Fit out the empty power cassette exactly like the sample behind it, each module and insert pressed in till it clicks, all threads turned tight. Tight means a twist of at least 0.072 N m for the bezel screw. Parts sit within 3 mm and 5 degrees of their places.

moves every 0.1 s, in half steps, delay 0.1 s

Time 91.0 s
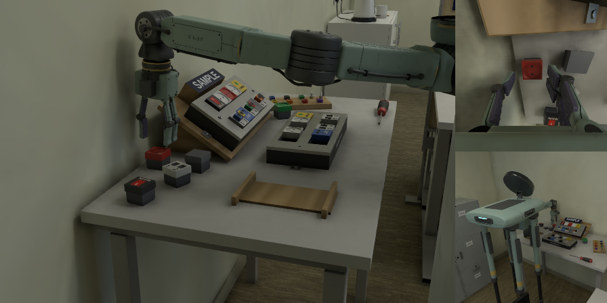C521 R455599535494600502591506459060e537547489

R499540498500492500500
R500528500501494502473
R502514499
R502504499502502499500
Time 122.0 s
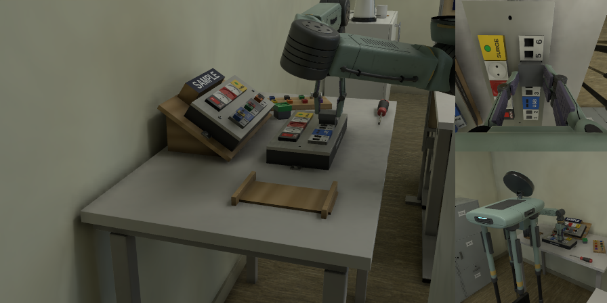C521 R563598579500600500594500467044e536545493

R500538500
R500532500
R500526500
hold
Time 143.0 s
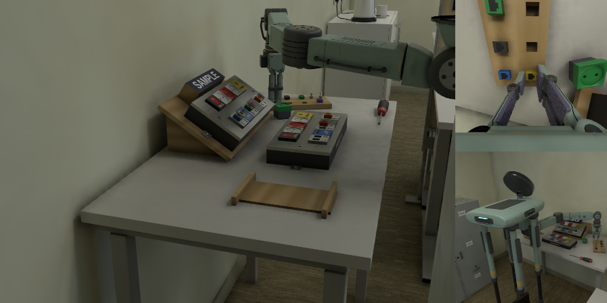C521 R534609658500600500508500400020e542554568

R509456448500484500500
R511460416500476500500
R516462395499468498500
R519468381499464496500e464492392
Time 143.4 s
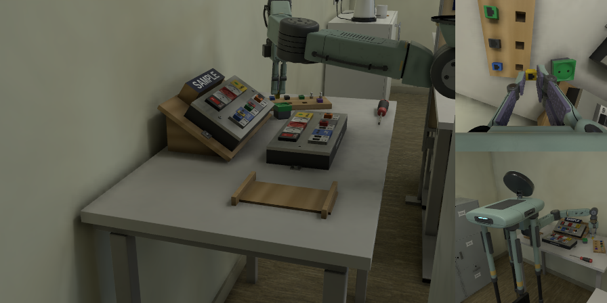C521 R536599648499600501519501402020e537549558

R518472380497464497500
R519476375498462499500
R519478375498462499500
R520482377498462499500e499478383
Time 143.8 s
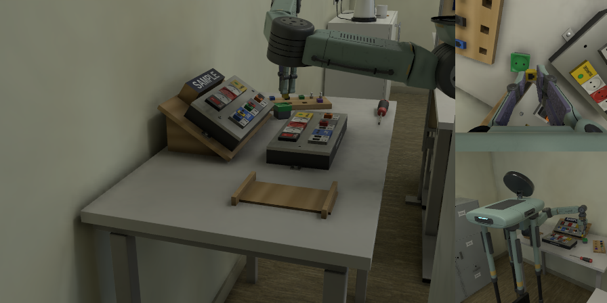C521 R540593622499600501544502410020e531547533

R519484375497462497500e512458377
R519488373497462497500e521462373
R520488377499462496500
R520492377499462498500
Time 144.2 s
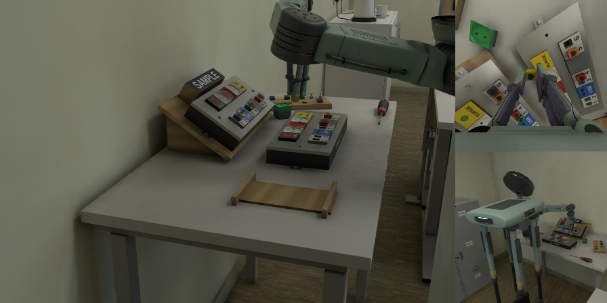C521 R544589596499600501567501425020e533540507

R519494373498462499500
R519498375498462499500
R518504380498462499500
R518510394499468498500
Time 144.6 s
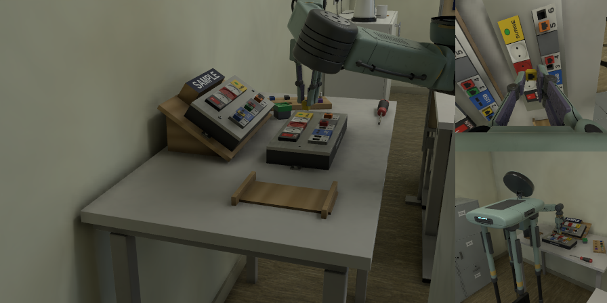C521 R548588570499600501585501447020e542540480

R515516414499474498500
R509518440498482499500
R505520464498488499500
R502518483
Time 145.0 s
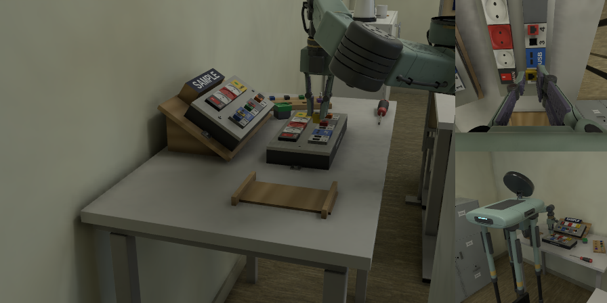C521 R551591551500600501593501464020e555543462

R500514494500498500500
R499510498
hold
R500502500
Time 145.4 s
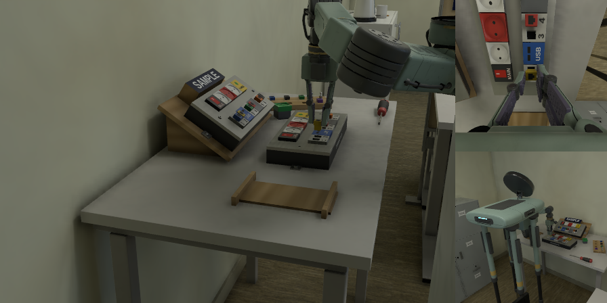C521 R551594549500600500594500467020e556544459

hold
hold
R499512498
R499524496
R499532498
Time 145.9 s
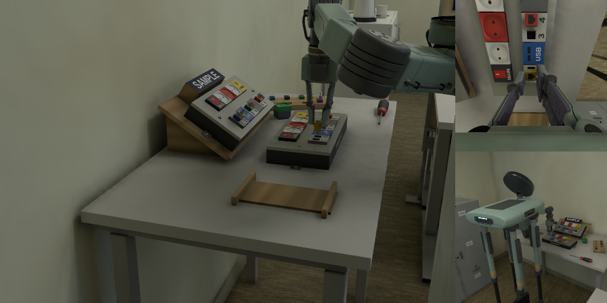C521 R551595549500600500594500467020e556545459

R500532500
R500532500
R502526499
R500522500
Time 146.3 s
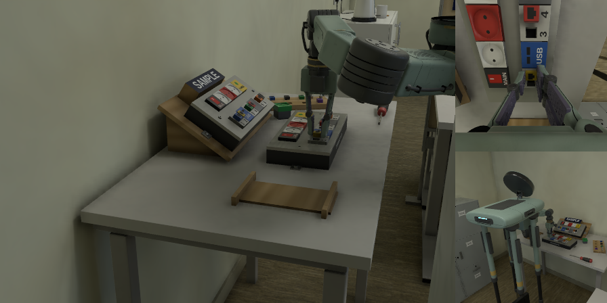C521 R551601548500600500594500467020e556548459

hold
hold
R500508500
R500498500
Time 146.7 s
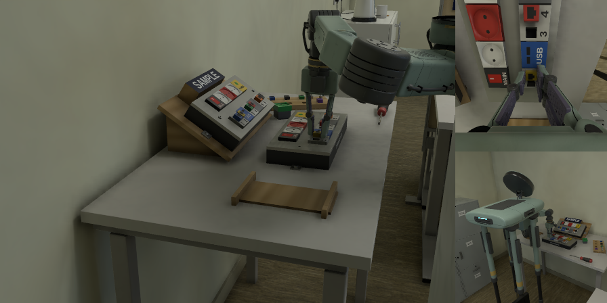C521 R551601548499600500594501467020e556548458

R500496500
hold
hold
R500498500499500498510
R500500500
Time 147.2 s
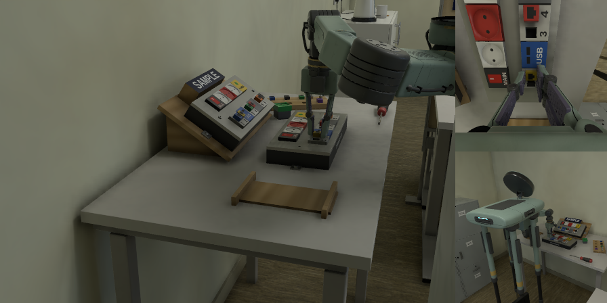C521 R551601548500600500594500467020e557548458

hold
hold
hold
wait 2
R501484504500500500506
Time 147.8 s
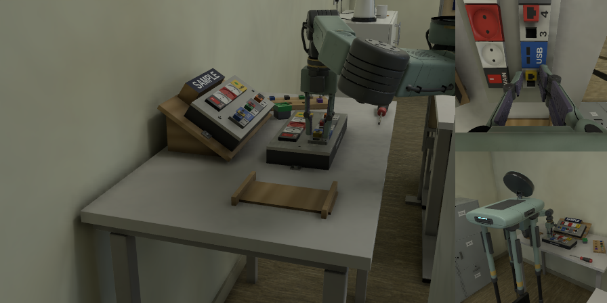C521 R551601548500600500594500467030e556548459

R500468515500504500500
R497464544500512500500
R495470578500522500500
R496480606500528500500
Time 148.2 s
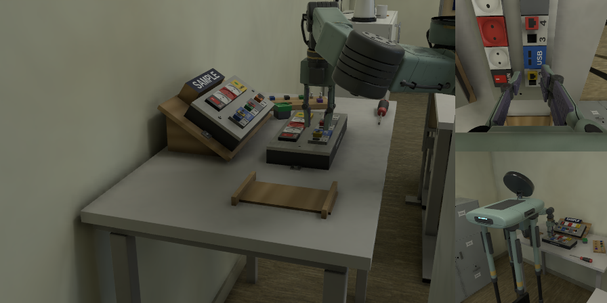C521 R551596553500600500593500463036e553545463

R494484621500532500500e426484622
R494488630500536500500e433490633
R495492632501536502500e446494636
R495496631502536501500
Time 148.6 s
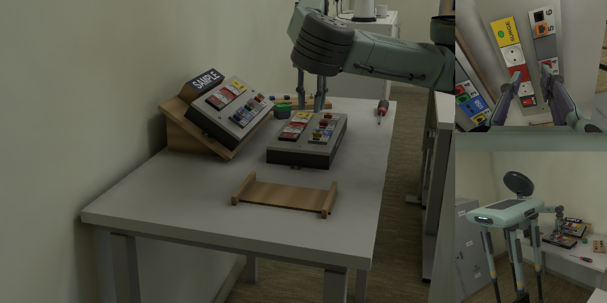C521 R550592577501600499582499443036e538541488

R494498628502534501500
R492500630502534501500
R493502632502536501500
R492504630502536501500
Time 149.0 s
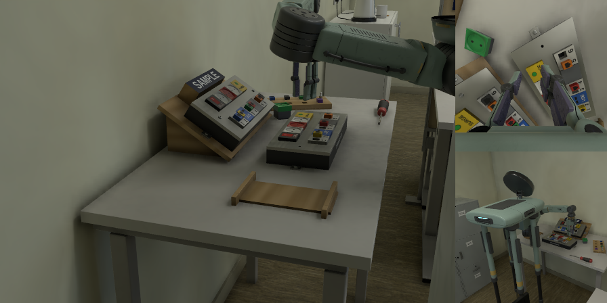C521 R549591605500600499565499424036e532540517

R494506630502536499500
R492508630502534501500
R493512632502534501500
R492514630502536501500
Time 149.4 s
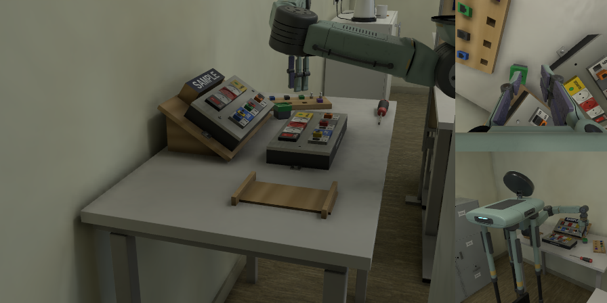C521 R548592632501600499543499410036e534542544

R492518628502536501500
R492526622502534501500
R494532611502530501500
R492534581503522503500
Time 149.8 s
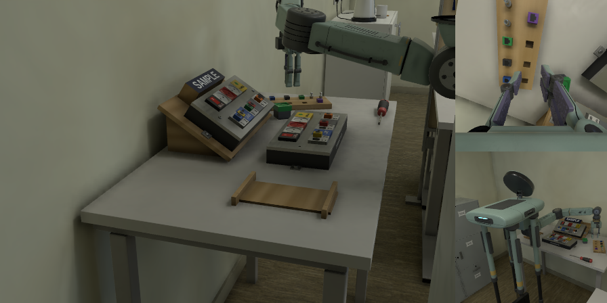C521 R547596659501600499519499402036e545545570

R494532547503512503500
R495526522503506503500
R496516507
R496508501
